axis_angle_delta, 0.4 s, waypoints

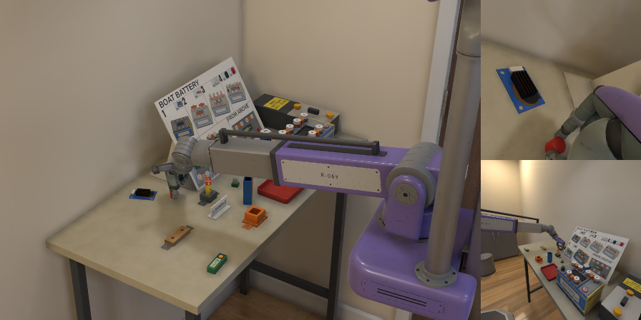R 778 -111 28, 0 0 -100, 71 -71 0, 0, tips 16 36 121, 16 64 122, 6 34 82, -8 30 74, -17 31 66. Base. Camera -220 1504 1245, 37 -78 -50, -90 -44 0

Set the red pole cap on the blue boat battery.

position: 0.0 0.0 2.0; rotation: -0.34 0.94 -0.05 0.5; thumb: 0.1 1.2 -0.4; index: 0.2 -1.2 -0.3; middle: 0.0 -0.2 -0.6; ring: 0.0 -0.2 -0.6; little: 0.1 -0.1 -0.7
base: 0.0 0.0 0.0
